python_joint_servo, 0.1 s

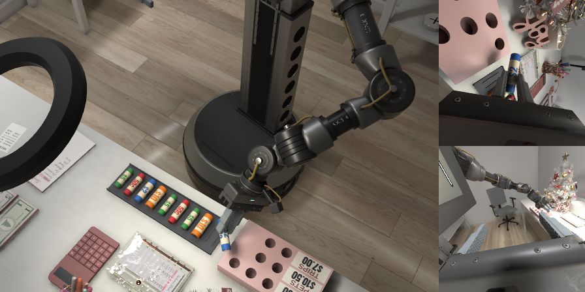R joints 26 49 -36 142 -39 8 -117, 315 -61 367, -3 99 -10, 100 4 5, 110. L joints 41 61 -64 92 -25 -32 -20, 608 456 105, 68 2 -74, 70 -34 63, 21. Torso joints 800. Camera 993 811 1209, -41 -40 -82, -70 71 0
right.servo_j([0.458, 0.852, -0.628, 2.484, -0.679, 0.141, -2.045])
right.gripper.move(0.110)
left.servo_j([0.715, 1.056, -1.109, 1.608, -0.441, -0.565, -0.346])
left.gripper.move(0.021)
torso.move(0.800)

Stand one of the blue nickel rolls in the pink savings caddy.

left.servo_j([0.628, 1.073, -0.999, 1.572, -0.382, -0.465, -0.012])
left.gripper.move(0.000)
